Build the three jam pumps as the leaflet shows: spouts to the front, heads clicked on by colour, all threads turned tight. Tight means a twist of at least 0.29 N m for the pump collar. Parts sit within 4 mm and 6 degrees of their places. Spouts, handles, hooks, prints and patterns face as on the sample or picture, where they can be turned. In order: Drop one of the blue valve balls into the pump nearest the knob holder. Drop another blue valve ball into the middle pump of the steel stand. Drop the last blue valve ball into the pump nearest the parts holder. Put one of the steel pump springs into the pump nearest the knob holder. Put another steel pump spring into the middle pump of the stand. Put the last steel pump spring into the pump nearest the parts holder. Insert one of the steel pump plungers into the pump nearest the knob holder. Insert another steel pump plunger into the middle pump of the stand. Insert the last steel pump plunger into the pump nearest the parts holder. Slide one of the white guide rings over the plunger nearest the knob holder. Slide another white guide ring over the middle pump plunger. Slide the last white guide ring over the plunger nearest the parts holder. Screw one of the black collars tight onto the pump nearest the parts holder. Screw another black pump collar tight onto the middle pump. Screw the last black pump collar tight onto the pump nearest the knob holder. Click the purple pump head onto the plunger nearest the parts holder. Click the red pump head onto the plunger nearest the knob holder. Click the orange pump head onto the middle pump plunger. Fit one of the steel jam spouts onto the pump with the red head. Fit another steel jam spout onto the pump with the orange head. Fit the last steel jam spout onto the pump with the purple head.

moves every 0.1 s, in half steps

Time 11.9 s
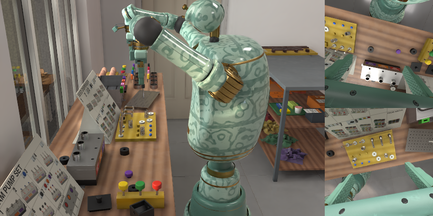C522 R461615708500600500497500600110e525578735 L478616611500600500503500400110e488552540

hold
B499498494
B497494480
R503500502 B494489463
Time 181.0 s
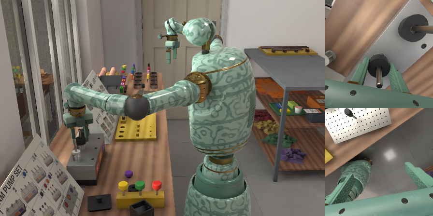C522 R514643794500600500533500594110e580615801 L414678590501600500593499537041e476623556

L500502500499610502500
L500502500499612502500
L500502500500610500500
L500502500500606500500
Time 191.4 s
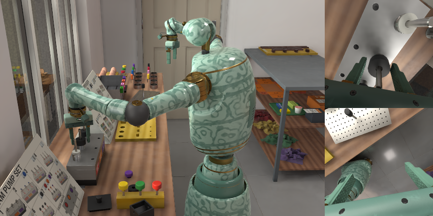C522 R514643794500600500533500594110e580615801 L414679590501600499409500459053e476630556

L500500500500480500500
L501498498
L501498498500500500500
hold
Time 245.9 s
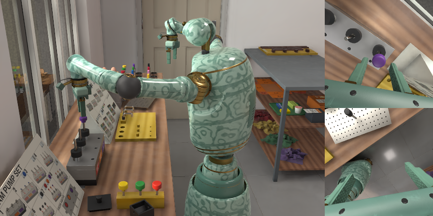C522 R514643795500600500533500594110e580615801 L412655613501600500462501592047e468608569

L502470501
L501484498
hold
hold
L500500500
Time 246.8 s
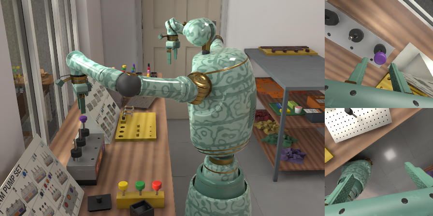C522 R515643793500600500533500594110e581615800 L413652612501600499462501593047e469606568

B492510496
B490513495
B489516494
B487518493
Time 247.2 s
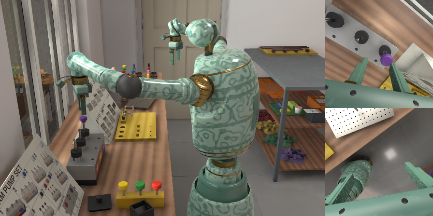C522 R519643788500600500534500594110e585615793 L414651608501600499463501593047e469606563

B485520492
B483522491
B481525490
B479527489
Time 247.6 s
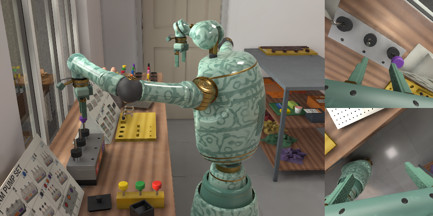C522 R527643777500600500537500593110e593615781 L416651601501600499466501594047e471606554

B478529488
B477531488
B475533487
B474535486
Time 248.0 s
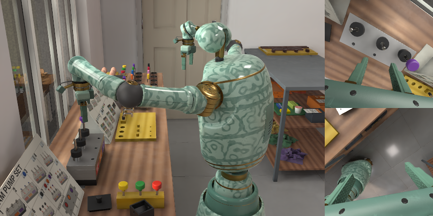C522 R538643761500600500541500591110e603615764 L420652589501600499470501595047e472606542

B473536486
B471538485
B470539484
B470541484
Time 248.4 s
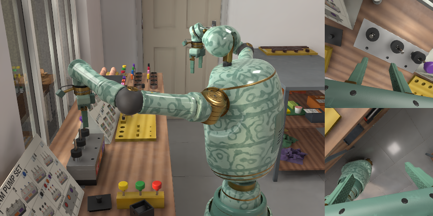C522 R549643742500600500545500589110e614615742 L423651576501600499475501597047e473606527

B469542484
B468543483
B467544482
B466545482
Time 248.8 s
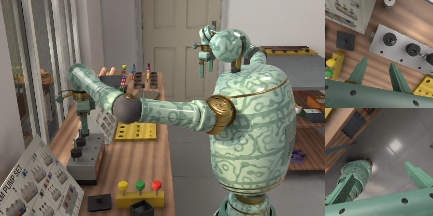C522 R559643723500600500549500587110e625615717 L426651563501600499479501598047e473606510

B466546482
B466546482
B465547482
B465547482
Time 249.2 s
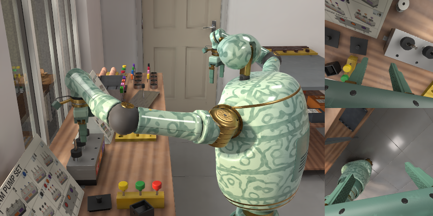C522 R571643696500600500555500584110e636615690 L428652544501600499485501599047e472606491

B465547481
B465547481
B465547481
B465546482
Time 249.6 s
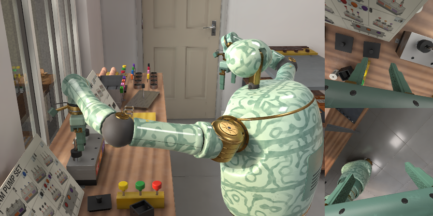C522 R581643671500600500560500580110e645615661 L429651528500600499491501600047e470606472

B466546482
B467545482
B467545482
B467544483
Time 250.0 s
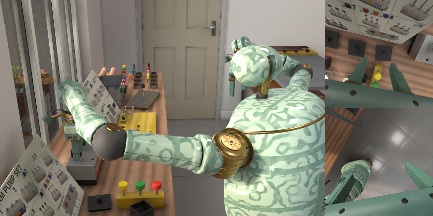C522 R589643646500600500564500577110e653615633 L430652513500600499497501600047e467606454

B467543483
B469541484
B470540484
B471539484
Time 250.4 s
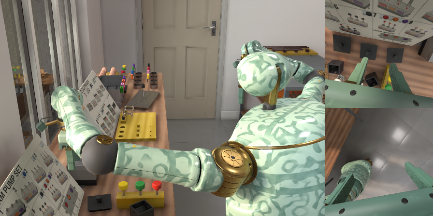C522 R595643624500600500568500573110e658615607 L429652498500600499502501600047e464606437

B472538485
B473536486
B474534487
B476532487
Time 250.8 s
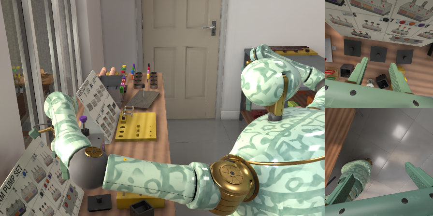C522 R600643604500600500571500570110e662615583 L428651485500600499506501600047e460606423

B477530488
B479528489
B480526490
B482524491
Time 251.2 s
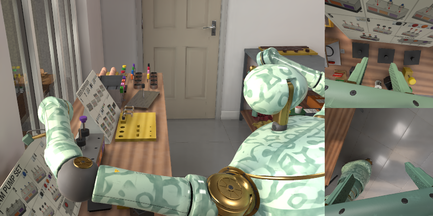C522 R602643588500600500573499568110e664615565 L427652476500600499510501600047e457606412

B484522491
B485519492
B487517493
B489515494
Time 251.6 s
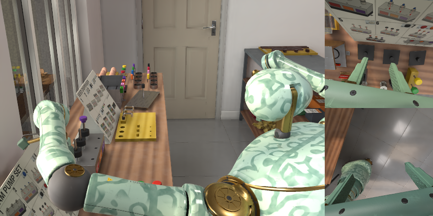C522 R604643578500600500575500566110e665615553 L426651469500600499512501599047e454606405

B491512495
B493509497
B495507498
B496504498
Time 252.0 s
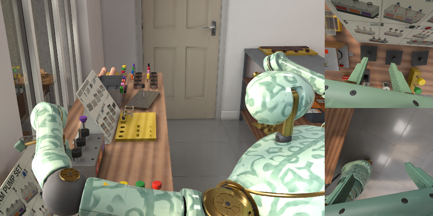C522 R605643573500600500576499566110e665615546 L426651466500600499513501599047e453606401

hold
hold
hold
hold
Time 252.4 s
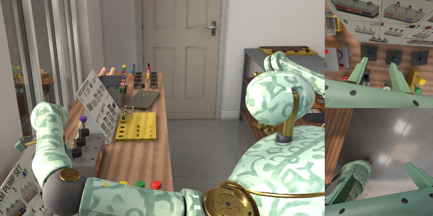C522 R605643573500600500576500565110e665615546 L426652467500600499513501599047e453606400

hold
hold
hold
L494486491
L486470479499498502500
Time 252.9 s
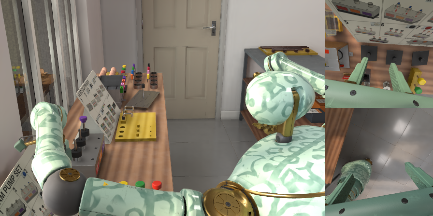C522 R605643573500600500576500565110e665615546 L425650466500600499513501599047e453606400

L469458457500496503500
L453452435500494503500
L441456421500494503500
L438464416499494504500
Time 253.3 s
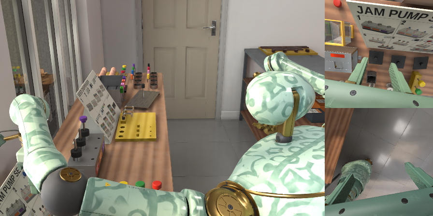C522 R605643573500600500576500565110e665615546 L416641453498600500509501600047e454602394

L436474415499494504500
L434484414499494504500
L434496411499494504500
L434508411499494504500
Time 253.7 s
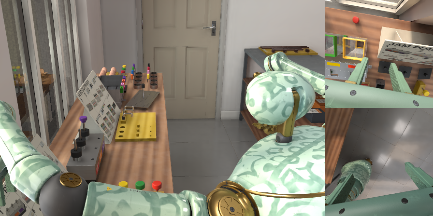C522 R605643573500600500576500565110e665615546 L401637434496600500505501600047e456601388

L433522415498494506500
L437538421498494506500
L443556425499494504500
L449570435499494504500
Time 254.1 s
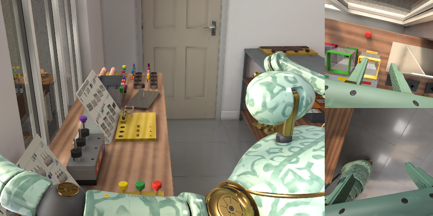C522 R605643573500600500576500565110e665615546 L388645417493600499500501600047e455606386

L455582444499494504500
L465592454499494504500
L473600465499494504500
L479606474501494506500
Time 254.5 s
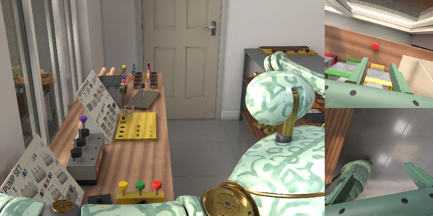C522 R605643573500600500576500565110e665615546 L380665406491600498495502600047e453615385

L486606485501494506500
L493600490501494506500
L496576495
L498548499500498503500
